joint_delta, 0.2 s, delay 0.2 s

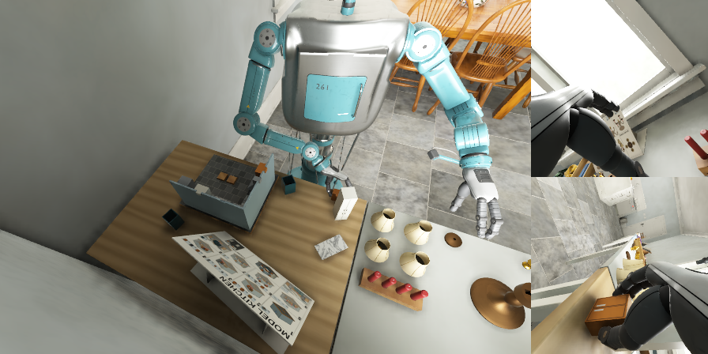R joints 33 21 -86 97 -9 -31 13, 348 76 37, 52 15 -84, 7 97 22, 45, tips 15 17 124, 24 77 125, 6 77 125. L joints 16 47 -7 119 16 -57 37, 546 359 303, 52 5 -85, -85 -8 -52, 96, tips 15 12 123, 21 -106 124, 4 -106 125. Torso joints 390. Base. Camera 886 -93 917, -55 -14 -82, -16 99 -6

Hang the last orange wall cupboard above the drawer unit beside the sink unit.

R503500499502503497499485t501512498i499493499m500493499
